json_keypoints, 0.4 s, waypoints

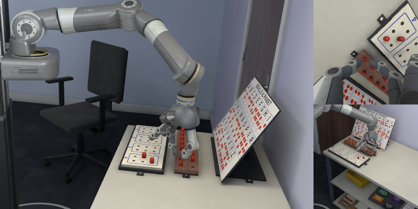R 569 -407 894, -1 0 -100, -40 92 1, 23, tips 0 -24 175, 30 122 159, 0 22 178, -30 125 157. Camera 199 -1419 1426, 25 91 -32, 97 -24 7
{"arm": {"points": [570.4, -407.2, 1014.4, 577.7, -426.8, 894.3, 560.5, -387.2, 894.5], "thumb": [0.0, -24.1, 175.3], "index": [30.3, 122.0, 159.4], "middle": [0.0, 22.4, 178.4], "ring": [-30.3, 124.6, 156.8]}}

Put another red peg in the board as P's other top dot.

{"arm": {"points": [576.5, -409.0, 990.1, 585.7, -427.8, 870.0, 566.9, -389.2, 870.1], "thumb": [0.0, -23.3, 175.2], "index": [30.3, 124.3, 157.2], "middle": [0.0, 22.3, 178.4], "ring": [-30.3, 124.7, 156.7]}}
